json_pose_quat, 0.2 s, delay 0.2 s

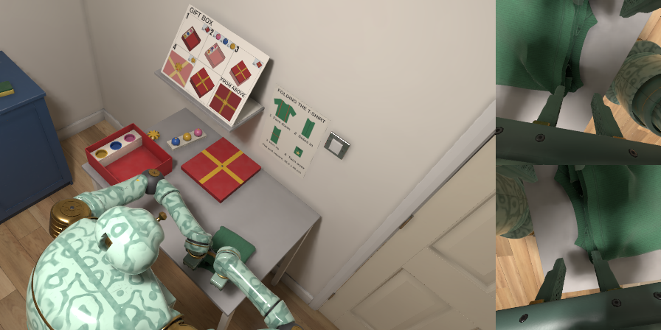R 401 -129 829, 11 3 -99, 98 18 11, 39. L 380 -16 829, 11 3 -99, -98 -18 -12, 40. Base. Camera -43 -380 2097, 54 34 -77, 68 -72 16
{"right": {"position": [0.401, -0.129, 0.829], "rotation": [0.035, 0.637, 0.769, 0.046], "gripper": 0.039}, "left": {"position": [0.380, -0.016, 0.829], "rotation": [0.047, -0.767, 0.639, -0.035], "gripper": 0.040}, "base": [0.000, 0.000, 0.000]}

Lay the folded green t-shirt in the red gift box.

{"right": {"position": [0.410, -0.127, 0.840], "rotation": [0.005, 0.638, 0.770, 0.010], "gripper": 0.050}, "left": {"position": [0.389, -0.015, 0.840], "rotation": [0.009, -0.768, 0.640, -0.009], "gripper": 0.050}}
